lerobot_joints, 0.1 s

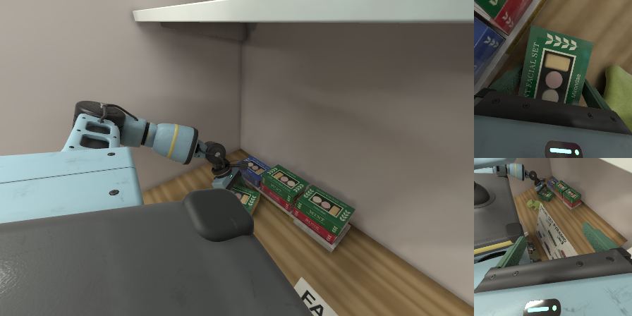R joints 91 72 -1 131 -40 86 4, 247 -234 490, 22 78 -58, 96 -26 1, 110. L joints 98 94 -106 107 -73 45 -57, 369 471 22, 24 -37 -90, -83 -55 1, 110. Torso joints 450. Base. Head 59 37. Camera 132 75 559, 41 69 -60, 86 -51 0
{"right_j1.pos": 90.6, "right_j2.pos": 72.1, "right_j3.pos": -1.5, "right_j4.pos": 130.8, "right_j5.pos": -40.3, "right_j6.pos": 86.2, "right_j7.pos": 3.7, "right_grip.pos": 100, "left_j1.pos": 98.5, "left_j2.pos": 94.2, "left_j3.pos": -106.3, "left_j4.pos": 106.7, "left_j5.pos": -73.4, "left_j6.pos": 45.1, "left_j7.pos": -57.0, "left_grip.pos": 100, "t1.pos": 449.8, "forward.pos": 0.0, "left.pos": 0.0, "turn_left.pos": 0.0, "pan.pos": 59.4, "tilt.pos": 36.7}

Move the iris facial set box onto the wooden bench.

{"right_j1.pos": 90.4, "right_j2.pos": 72.1, "right_j3.pos": -1.3, "right_j4.pos": 130.8, "right_j5.pos": -40.3, "right_j6.pos": 86.2, "right_j7.pos": 3.6, "right_grip.pos": 100, "left_j1.pos": 100.2, "left_j2.pos": 96.6, "left_j3.pos": -102.1, "left_j4.pos": 108.9, "left_j5.pos": -73.7, "left_j6.pos": 50.6, "left_j7.pos": -54.9, "left_grip.pos": 100, "t1.pos": 449.8, "forward.pos": 0.0, "left.pos": 0.0, "turn_left.pos": 0.0, "pan.pos": 59.4, "tilt.pos": 36.7}
